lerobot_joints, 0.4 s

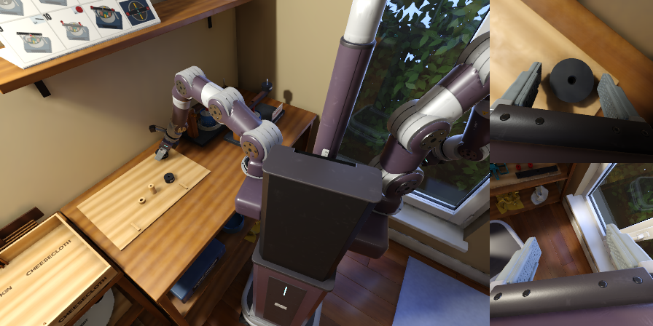R joints 58 -6 25 137 66 48 -2, 298 -279 252, 56 38 -73, 80 -46 38, 94. L joints 72 63 5 88 -112 20 -39, 167 736 36, -14 57 -81, 97 25 0, 80. Torso joints 732. Base. Camera -496 14 848, 65 27 -71, 37 -93 -2
{"right_j1.pos": 57.7, "right_j2.pos": -5.5, "right_j3.pos": 25.2, "right_j4.pos": 137.2, "right_j5.pos": 65.8, "right_j6.pos": 48.4, "right_j7.pos": -2.5, "right_grip.pos": 100, "left_j1.pos": 71.8, "left_j2.pos": 63.5, "left_j3.pos": 4.7, "left_j4.pos": 88.3, "left_j5.pos": -112.5, "left_j6.pos": 19.6, "left_j7.pos": -38.8, "left_grip.pos": 86, "t1.pos": 731.8, "forward.pos": 0.0, "left.pos": 0.0, "turn_left.pos": 0.0}

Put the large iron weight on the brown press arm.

{"right_j1.pos": 57.7, "right_j2.pos": -5.5, "right_j3.pos": 25.3, "right_j4.pos": 137.3, "right_j5.pos": 65.8, "right_j6.pos": 48.3, "right_j7.pos": -2.5, "right_grip.pos": 100, "left_j1.pos": 71.9, "left_j2.pos": 64.3, "left_j3.pos": 5.0, "left_j4.pos": 87.2, "left_j5.pos": -113.3, "left_j6.pos": 19.6, "left_j7.pos": -38.2, "left_grip.pos": 86, "t1.pos": 731.8, "forward.pos": 0.0, "left.pos": -0.1, "turn_left.pos": 0.0}
